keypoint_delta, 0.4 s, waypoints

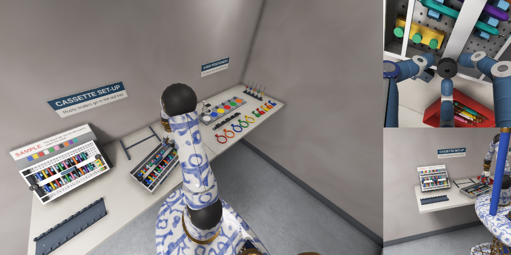R -124 672 513, 0 100 1, -73 0 68, 37, tips 0 -27 146, 23 13 147, -23 13 146. Base. Camera 733, 0 71 71, 100 0 0

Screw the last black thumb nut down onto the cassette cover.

R500500499514499550485500452t500500500i500500499m500500500 B500500500
